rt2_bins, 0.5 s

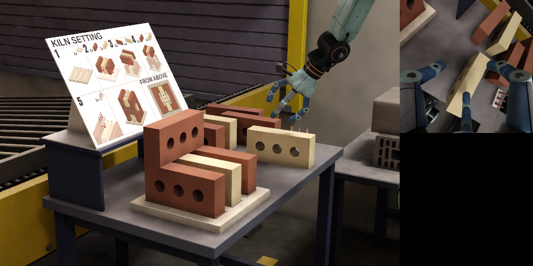R 438 -14 181, 58 15 -80, 24 -97 -1, 86, tips 0 -51 147, 44 26 146, -44 26 147. Base. Camera -407 1524 633, 57 -77 -29, -80 -60 0

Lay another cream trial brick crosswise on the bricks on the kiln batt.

0 112 86 112 127 127 107 101 128 128 128 128 128 128 128 128 128 128 128 128
